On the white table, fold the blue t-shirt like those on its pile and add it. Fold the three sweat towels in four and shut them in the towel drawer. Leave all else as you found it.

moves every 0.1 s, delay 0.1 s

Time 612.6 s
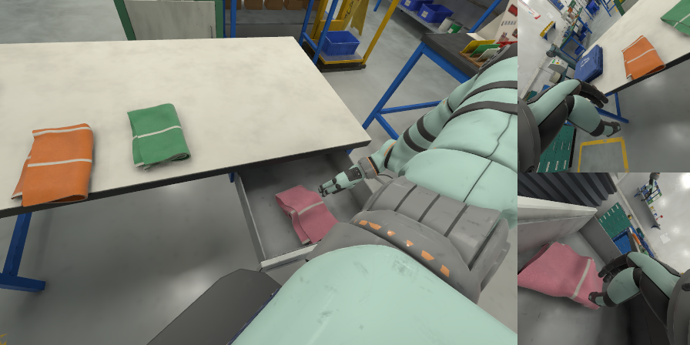C555 R567641333478597502407480470031t513518604i518561605m504561605e592533323 L391577257500600500568500426040t513487604i518435605m503434605e377558175 E457549

R492499501503501501500t500505500i500496500m500495500
R487499502505501501500i500496500m500495500
R484501503507501501500t500504500i500496500m500495500
R482502504508501501500t500504500i500496500m500495500
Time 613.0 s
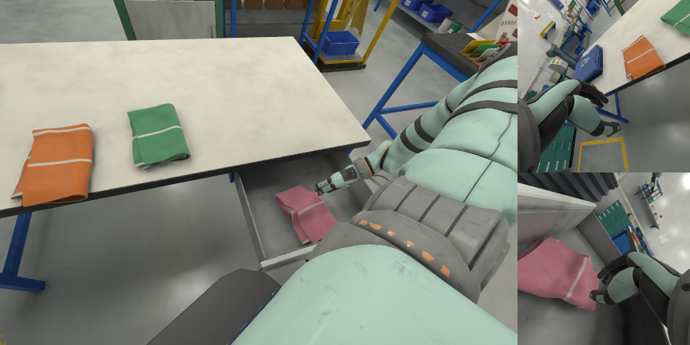C555 R562641334477597509407481470022t513522604i518557605m504556605e592533324 L391577257500600500568500426040t513487604i518435605m503434605e377558175 E457549

R481504504509502501500i500496500m500495500
R482506504510502501500t500503500i500495500m500495500
R482507504510502501500t500503500i500495500m500495500
R483508504509501501500t500504500i500495500m500495500
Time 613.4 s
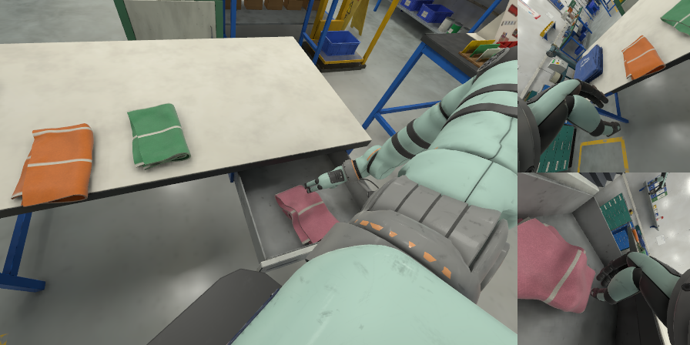C555 R554644337476594523406483470013t513525604i518552605m504550605e593534324 L391577257500600500568500426040t513487604i518435605m503434605e378558175 E457549

R483511503508501501500t500504500i500495500m500495500
R484515504508502501500t500504500i500495500m500494500
R486518503508502501500t500504500i500495500m500495500
R489518502507501501500t500504500i500495500
